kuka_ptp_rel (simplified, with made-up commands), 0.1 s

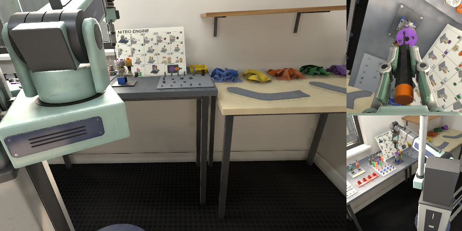R joints -67 107 68 68 0 -108 66, 270 522 1082, 0 0 -100, -2 100 0, 17. Torso joints 642. Base. Camera 68 -543 1161, 39 81 -44, 89 -45 -5

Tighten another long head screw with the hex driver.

PTP_REL {A1 0.01, A2 0.00, A3 0.0, A4 0.0, A5 0.02, A6 0.00, A7 6.92}
GRIP(0.0)
